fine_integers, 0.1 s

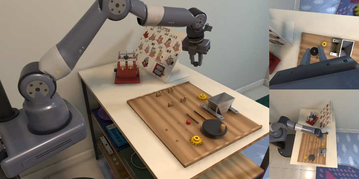R 714 -190 1039, 33 6 -94, 22 -98 1, 26. Base. Camera -72 -686 1423, 54 67 -51, 76 -65 -3
71381,-18993,103928,-30513,-3422,-5255,2635,0,0,0

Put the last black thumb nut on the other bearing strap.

70802,-14304,104843,-29893,-5884,-4955,81,-9,-14,-2
